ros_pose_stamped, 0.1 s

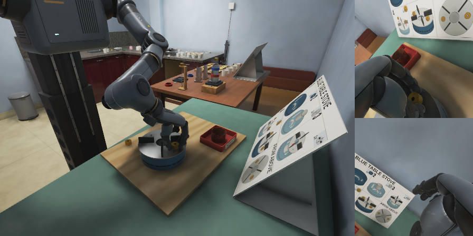R 598 68 558, 0 0 -100, 100 0 0, 96, tips 17 -13 122, 29 106 123, 6 107 125, -18 107 121. L 561 -18 85, 0 1 -100, -44 -90 -1, 16, tips 17 -30 124, 25 -63 125, 6 -63 124, -13 -40 65. Camera 823 -386 424, -50 73 -47, 83 56 -1
right_pose: {position: {x: 0.5983, y: 0.0683, z: 0.5575}, orientation: {x: -0.707, y: -0.707, z: 0.000, w: 0.000}}
right_gripper: {position: 0.0960}
right_thumb: {thumb_x: 0.0168, thumb_y: -0.0127, thumb_z: 0.1219}
right_index: {index_x: 0.0291, index_y: 0.1059, index_z: 0.1235}
right_middle: {middle_x: 0.0056, middle_y: 0.1070, middle_z: 0.1246}
right_ring: {ring_x: -0.0180, ring_y: 0.1068, ring_z: 0.1211}
left_pose: {position: {x: 0.5609, y: -0.0178, z: 0.0854}, orientation: {x: -0.975, y: 0.223, z: 0.003, w: 0.005}}
left_gripper: {position: 0.0165}
left_thumb: {thumb_x: 0.0169, thumb_y: -0.0299, thumb_z: 0.1235}
left_index: {index_x: 0.0249, index_y: -0.0628, index_z: 0.1247}
left_middle: {middle_x: 0.0056, middle_y: -0.0630, middle_z: 0.1244}
left_ring: {ring_x: -0.0132, ring_y: -0.0403, ring_z: 0.0646}

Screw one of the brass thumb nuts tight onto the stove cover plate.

right_pose: {position: {x: 0.5983, y: 0.0688, z: 0.5576}, orientation: {x: -0.707, y: -0.707, z: 0.000, w: 0.000}}
left_pose: {position: {x: 0.5610, y: -0.0171, z: 0.0855}, orientation: {x: -0.919, y: 0.393, z: 0.002, w: 0.005}}
left_gripper: {position: 0.0008}
left_thumb: {thumb_x: 0.0183, thumb_y: -0.0477, thumb_z: 0.1176}
left_index: {index_x: 0.0240, index_y: -0.0531, index_z: 0.1218}
left_middle: {middle_x: 0.0056, middle_y: -0.0533, middle_z: 0.1207}
left_ring: {ring_x: -0.0132, ring_y: -0.0403, ring_z: 0.0617}
